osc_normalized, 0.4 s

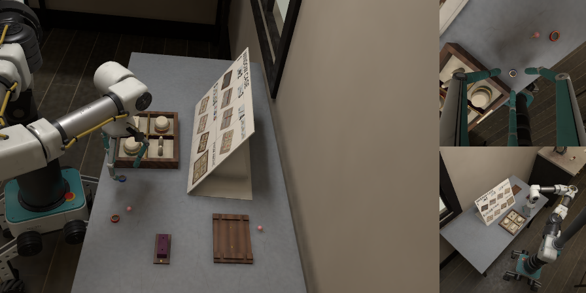R 253 -393 874, 0 0 -100, -100 6 0, 64, tips 0 -38 199, 34 19 199, -33 19 199. Base. Camera 123 -1174 1707, 36 64 -68, 92 -38 12

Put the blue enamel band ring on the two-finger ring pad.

[-0.001, -0.003, -0.034, 0.000, 0.000, 0.000, 0.27, 0.000, 0.000, 0.000, 0.000, 0.000, 0.000, 0.000, 0.000, 0.000, 0.000, 0.000, 0.000]
